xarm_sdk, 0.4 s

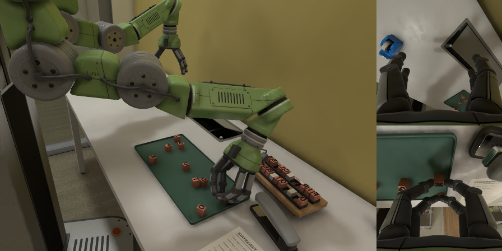R 450 -249 36, -44 -16 -89, 34 -94 0, 16, tips 18 -16 146, 18 16 146, -18 7 143, -18 -7 143. L 409 421 162, 0 0 -100, 86 -50 0, 126, tips 18 74 147, 18 -74 147, -18 -74 147, -18 74 147. Base. Camera 233 -717 504, 21 85 -48, 98 -21 6
right.set_servo_cartesian([449.6, -249.3, 36.4, 179.9, 27.6, 19.7])
right.set_gripper_position(105)
right.move_thumb(18.2, -15.6, 146.4)
right.move_index(18.4, 16.0, 145.9)
right.move_middle(-18.4, 6.9, 143.4)
right.move_ring(-18.4, -7.3, 143.2)
left.set_servo_cartesian([409.1, 421.3, 161.7, -179.9, 0.1, 59.9])
left.set_gripper_position(850)
left.move_thumb(18.4, 74.0, 146.6)
left.move_index(18.4, -74.1, 146.5)
left.move_middle(-18.4, -74.1, 146.5)
left.move_ring(-18.4, 74.1, 146.5)
base.move(0.0, 0.0, 0.0)

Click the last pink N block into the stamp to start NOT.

right.set_servo_cartesian([449.6, -248.4, 41.2, 179.9, 27.6, 19.8])
right.set_gripper_position(4)
right.move_thumb(18.2, -8.9, 144.4)
right.move_index(18.4, 6.4, 142.9)
right.move_middle(-18.4, 5.2, 143.0)
right.move_ring(-18.4, -5.6, 142.8)
left.set_servo_cartesian([409.4, 421.4, 161.6, -180.0, 0.0, 59.9])
